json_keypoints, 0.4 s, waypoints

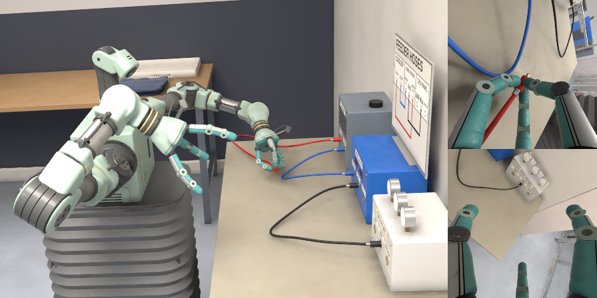R 324 -350 350, 78 7 -62, 27 -93 23, 142, tips 0 -82 147, 71 41 147, -71 41 147. L 486 309 47, 24 -79 -57, 18 -54 82, 10, tips 0 11 144, 13 -4 145, -13 -4 145. Base. Camera 443 -1643 880, -6 93 -36, 100 4 -6
{"right": {"points": [231.1, -359.0, 425.3, 302.5, -274.6, 331.7, 346.4, -426.1, 368.9], "thumb": [0.0, -81.8, 146.7], "index": [70.7, 40.8, 146.7], "middle": [-70.7, 40.8, 146.7]}, "left": {"points": [457.5, 403.8, 115.3, 488.6, 301.3, 59.2, 483.2, 317.5, 34.6], "thumb": [0.0, 10.8, 144.3], "index": [13.4, -4.3, 145.2], "middle": [-13.4, -4.3, 145.0]}, "base": [0.0, 0.0, 0.000]}

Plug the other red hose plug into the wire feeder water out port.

{"right": {"points": [230.8, -359.0, 425.2, 302.2, -274.5, 331.8, 346.2, -426.0, 368.9], "middle": [-70.7, 40.8, 146.8]}, "left": {"points": [465.1, 358.8, 154.8, 509.7, 261.2, 100.1, 503.6, 269.9, 83.2], "thumb": [0.0, 7.4, 142.7], "index": [1.4, -1.3, 139.2], "middle": [-2.5, -2.2, 139.9]}, "base": [0.0, 0.0, -0.001]}
